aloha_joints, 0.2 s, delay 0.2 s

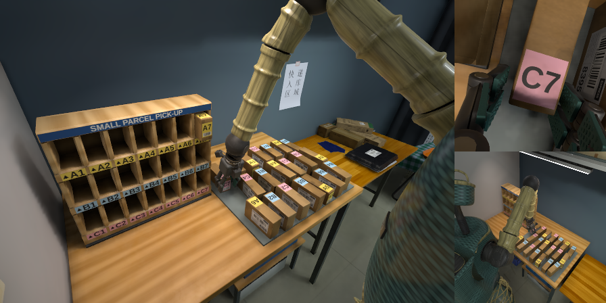R joints 128 -1 9 113 -84 -13 108, 709 -162 49, 24 -9 -97, -34 -94 1, 60. Torso joints 706. Base. Camera 272 433 649, 51 -69 -51, -79 -61 4
[2.234, -0.016, 0.153, 1.980, -1.473, -0.225, 1.882, 0.53, 0.706, 0.000, 0.000, 0.000]

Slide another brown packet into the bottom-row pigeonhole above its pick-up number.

[2.233, -0.015, 0.153, 1.979, -1.471, -0.226, 1.880, 0.36, 0.706, 0.000, 0.000, 0.000]
